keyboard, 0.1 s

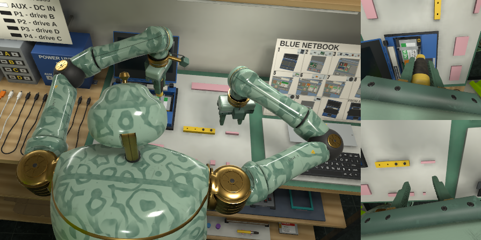R 200 871 650, -1 100 6, 100 1 9, 52. L -46 832 765, 1 100 0, -37 0 -93, 29. Base. Camera 1842, 3 80 60, 100 -3 0

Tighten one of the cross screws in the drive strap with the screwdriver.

L> d1 r1 q5 x29
